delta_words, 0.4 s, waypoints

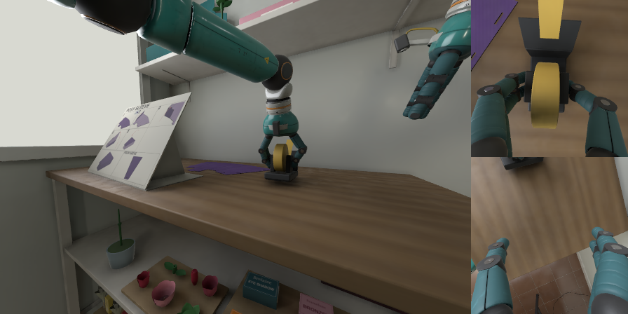R 357 -60 316, -13 94 31, 74 -12 67, 126, tips 0 -75 146, 12 74 147, -12 74 147. L 139 61 455, 20 92 34, 86 0 -51, 50, tips 0 30 145, 12 -37 147, -12 -37 147. Base. Camera 118, 0 10 100, 100 0 0

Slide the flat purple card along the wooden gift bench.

R left 24 away 23 tipaway 1 cw 2 tipleft 1 L left 20 up 19 near 13 tipaway 0 close 15t500469488i500525494m500525494
